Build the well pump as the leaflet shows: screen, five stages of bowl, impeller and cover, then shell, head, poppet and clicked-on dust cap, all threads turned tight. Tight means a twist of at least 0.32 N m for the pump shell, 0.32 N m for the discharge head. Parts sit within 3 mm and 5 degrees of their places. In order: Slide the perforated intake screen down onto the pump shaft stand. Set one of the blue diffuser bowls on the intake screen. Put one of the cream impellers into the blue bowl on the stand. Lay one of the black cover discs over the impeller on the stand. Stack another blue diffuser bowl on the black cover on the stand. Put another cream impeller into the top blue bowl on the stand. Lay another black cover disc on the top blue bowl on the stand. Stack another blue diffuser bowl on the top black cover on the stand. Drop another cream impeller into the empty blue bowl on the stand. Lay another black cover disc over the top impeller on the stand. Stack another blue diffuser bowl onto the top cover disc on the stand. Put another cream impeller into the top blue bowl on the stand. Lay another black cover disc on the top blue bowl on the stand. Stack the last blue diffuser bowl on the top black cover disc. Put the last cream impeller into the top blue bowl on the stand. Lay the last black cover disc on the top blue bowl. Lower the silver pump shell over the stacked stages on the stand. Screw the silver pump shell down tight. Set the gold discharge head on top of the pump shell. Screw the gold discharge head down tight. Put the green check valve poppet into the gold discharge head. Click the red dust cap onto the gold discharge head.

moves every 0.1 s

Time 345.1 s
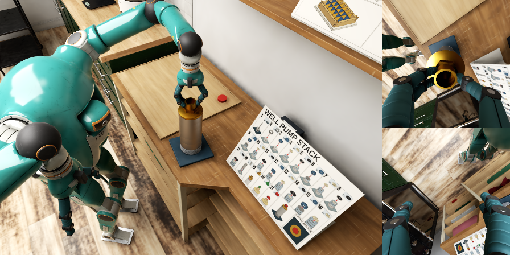C549 R432651318501600499511501599126t500425646i512574647m488574647e376619276 L501662418500600500600500492034t500526645i512475646m488475646e471609486

L499500500500556499500t500483494i500513496m500514496
L499500500500556499500t500481494i500514496m500515496
L499500500500556500500t500479492i500515495m500517495
L499500500501556500500t500478492i500516495
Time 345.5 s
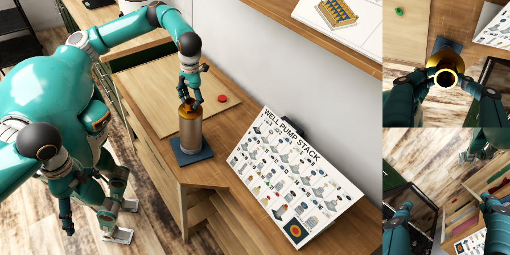C549 R432651318501600499511501599126t500425646i512574647m488574647e376619276 L501662418500600500554500416033t500526645i512476646m488475646e472613486

L499500500500556499500e501504500
L499500500500556499500
L498500500500556500500
L498500501501556500500
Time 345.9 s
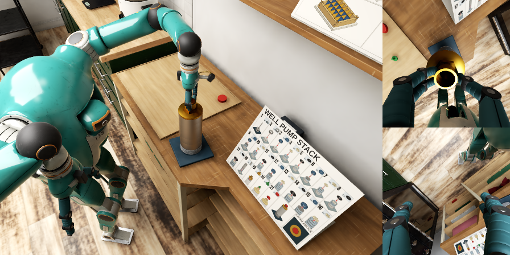C549 R432651318501600499511501599126t500425646i512574647m488574647e376619276 L501662417500600500475500403033t500526645i512476646m488475646e473615486

L498500501501556500500
L498500501500556500500
L499500501500556500500
L499500502500556499500
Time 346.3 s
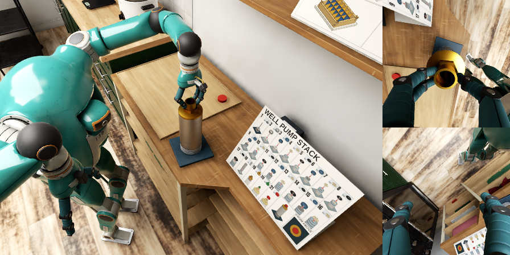C549 R432651318501600499511501599126t500425646i512574647m488574647e376619276 L501663417500600500412500452033t500526645i512476646m488475646e474618486

L499500502500556500500e501504501
L499500502501556500500
L499500502501556499500
L499500502500556499500
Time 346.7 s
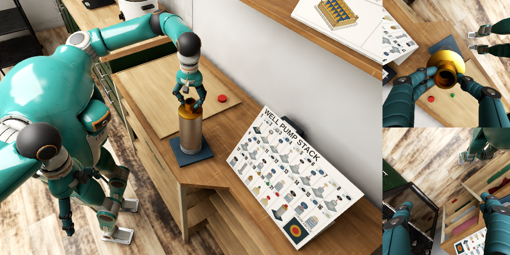C549 R432651318501600499511501599126t500425646i512574647m488574647e376619276 L501663418500600500405500532033t500525645i512475646m488475647e474620486

L500500502500556500500
L500500502501547500500
L500500502501531500500
L500500501500517500500
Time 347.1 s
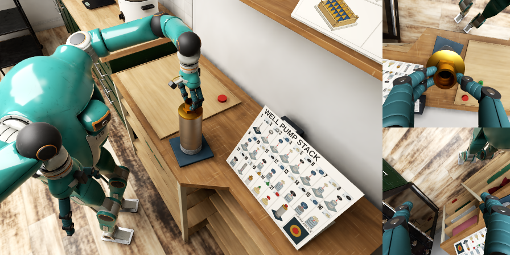C549 R432651318501600499511501599126t500425646i512574647m488574647e376619276 L501663418500600500444500583033t500525645i512475646m488474647e475622486

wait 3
Lt500484494i500513496m500514496
Lt500494498i500504499m500505499
Lt500501500i500499500m500499500
Lt500502500i500498500m500498500
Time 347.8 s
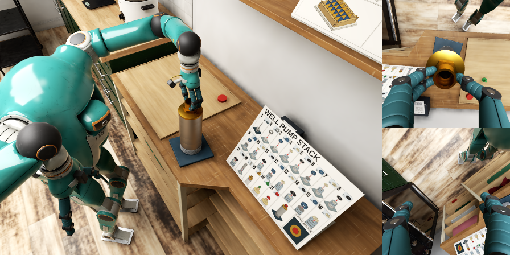C549 R432651318501600499511501599126t500425646i512574647m488574647e376619276 L501663418500600500449500586035t500526645i512474647m488473647e475623486

Lt500503500i500497500m500497500
Lt500504500i500496500m500497500
Lt500512501i500488500m500488500
Lt500514501i500488500m500488500
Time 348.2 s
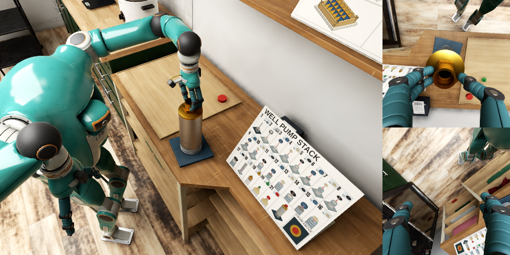C549 R432651318501600499511501599126t500425646i512574647m488574647e376619276 L501663418500600500449500586051t500534646i512466647m488466647e475623486

Lt500511500
hold
hold
hold
L500500500500497500500
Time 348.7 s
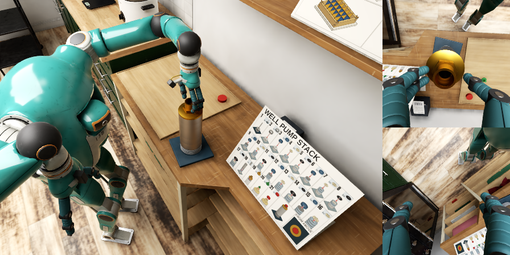C549 R432651318501600499511501599126t500425646i512574647m488574647e376619276 L501663418500600500449500586066t500542645i512459647m488459647e475623486

L500501500500478500500
L499503500500457500500e498494501
L499503499500447500500
L500503499500445500500
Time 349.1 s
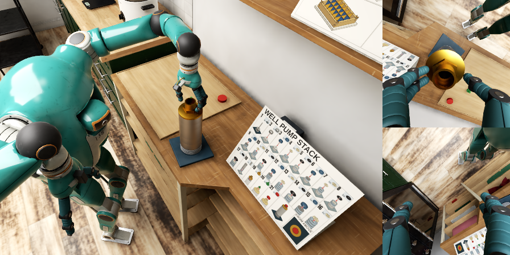C549 R432651318501600499511501599126t500425646i512574647m488574647e376618276 L500663418500600500419500558066t500542645i512459647m488459647e474621486

L500504499499444501500
L500503500499444501500
L500503500500445500500
L500503499500445500500
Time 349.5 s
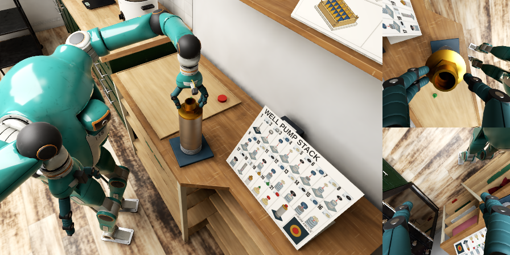C549 R432651318501600499511501599126t500425646i512574647m488574647e376618276 L500665418500600500404500471066t500542645i512459647m488459647e474620486

L501503499500444500500e499493500
L501503500500444500500
L501503500499444500500
L500502500499448500500
